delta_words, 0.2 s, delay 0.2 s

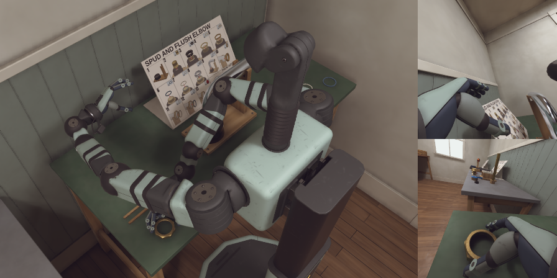R -150 1213 584, 14 81 -57, -97 1 -22, 81, tips 12 -8 104, 20 85 106, 5 87 106, -8 34 56. L -267 947 928, 84 38 39, -4 76 -65, 76, tips 13 5 104, 18 -84 106, 3 -83 105, -10 -83 102. Base. Camera 2013, 0 79 62, 100 0 0

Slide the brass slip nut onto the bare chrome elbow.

R down 3 tipaway 0 close 1t500500501i500502500m500500500r500500500 L right 0 open 1t500500500i500501499m500500500r500501500 B500500500
